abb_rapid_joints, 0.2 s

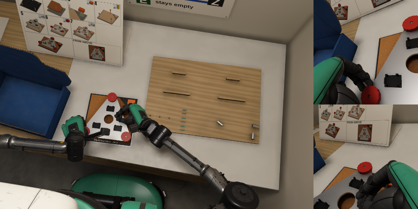R joints 41 58 -80 108 45 -9 70, 406 -55 49, -10 74 -66, 99 15 1, 0, tips 15 41 124, 23 50 125, 6 47 122, -10 41 60, -22 41 55. L joints 50 33 -89 122 16 -107 115, 338 70 49, 0 0 -100, -85 -52 0, 32, tips 15 -20 125, 24 -67 126, 6 -67 125, -10 -40 65, -21 -39 59. Torso joints 365. Base. Camera 124 -239 1146, 30 4 -95, 12 -99 0
T_ROB_R: MoveAbsJ [41.1,58.3,-79.7,108.2,45.4,-9.3,70.2], vmax, fine, tool0;
T_ROB_R: g_MoveTo 0.0;
T_ROB_R: Set_thumb [15.4,40.6,123.9];
T_ROB_R: Set_index [23.4,50.1,125.2];
T_ROB_R: Set_middle [5.8,47.4,121.7];
T_ROB_R: Set_ring [-10.4,41.4,60.0];
T_ROB_R: Set_little [-21.5,40.6,54.7];
T_ROB_L: MoveAbsJ [49.9,33.1,-89.4,122.0,15.9,-107.2,115.2], vmax, fine, tool0;
T_ROB_L: g_MoveTo 31.7;
T_ROB_L: Set_thumb [14.7,-20.0,124.6];
T_ROB_L: Set_index [24.4,-66.6,126.0];
T_ROB_L: Set_middle [6.2,-66.9,125.3];
T_ROB_L: Set_ring [-9.7,-40.0,65.1];
T_ROB_L: Set_little [-21.0,-39.2,58.8];
Set_torso [365.0];
Set_base [0.0,0.0,0.0];

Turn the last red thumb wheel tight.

T_ROB_R: MoveAbsJ [40.6,57.9,-80.3,107.1,45.2,-9.2,70.0], vmax, fine, tool0;
T_ROB_R: Set_thumb [15.4,44.4,122.7];
T_ROB_R: Set_index [23.6,49.0,125.2];
T_ROB_R: Set_middle [5.7,50.3,124.4];
T_ROB_R: Set_ring [-10.5,41.4,59.8];
T_ROB_R: Set_little [-21.1,40.6,55.0];
T_ROB_L: MoveAbsJ [51.0,34.9,-90.8,123.4,15.0,-103.7,111.8], vmax, fine, tool0;
T_ROB_L: g_MoveTo 15.9;
T_ROB_L: Set_thumb [15.7,-34.1,121.6];
T_ROB_L: Set_index [22.4,-56.1,123.2];
T_ROB_L: Set_middle [6.2,-60.5,122.8];
T_ROB_L: Set_ring [-9.7,-40.1,62.7];
T_ROB_L: Set_little [-20.5,-39.0,56.0];
Set_base [0.0,-0.2,0.0];
